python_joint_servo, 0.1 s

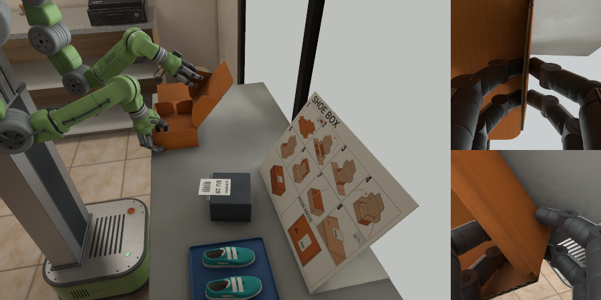R joints -18 -46 56 95 150 106 -68, 384 -83 25, 26 15 -95, -57 -77 -28, 19, tips 18 -19 144, 18 16 143, -18 13 144, -18 -12 143. L joints -19 -10 16 120 136 95 78, 550 108 161, 76 2 -64, -2 100 0, 0, tips 18 7 145, 18 -5 146, -18 -7 146, -18 6 146. Torso joints 713. Base. Camera 483 -938 658, 12 77 -63, 98 -18 -2
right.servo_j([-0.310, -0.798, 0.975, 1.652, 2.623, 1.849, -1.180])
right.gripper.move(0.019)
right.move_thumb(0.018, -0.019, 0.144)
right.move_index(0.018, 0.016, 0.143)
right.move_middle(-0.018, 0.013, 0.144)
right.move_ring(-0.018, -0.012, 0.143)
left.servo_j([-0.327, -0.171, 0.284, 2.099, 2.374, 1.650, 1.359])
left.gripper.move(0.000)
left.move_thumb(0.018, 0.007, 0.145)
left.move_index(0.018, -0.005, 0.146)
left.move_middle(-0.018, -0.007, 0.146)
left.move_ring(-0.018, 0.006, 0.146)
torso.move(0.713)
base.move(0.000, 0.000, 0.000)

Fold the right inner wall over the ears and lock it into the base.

right.servo_j([-0.305, -0.804, 0.968, 1.663, 2.639, 1.830, -1.186])
right.gripper.move(0.005)
right.move_thumb(0.018, -0.002, 0.136)
right.move_index(0.018, -0.011, 0.128)
right.move_middle(-0.018, -0.008, 0.133)
right.move_ring(-0.018, 0.016, 0.127)
left.servo_j([-0.333, -0.195, 0.263, 2.124, 2.390, 1.574, 1.407])
left.move_thumb(0.018, 0.004, 0.143)
left.move_index(0.018, -0.001, 0.143)
left.move_middle(-0.018, -0.002, 0.143)
left.move_ring(-0.018, 0.002, 0.144)
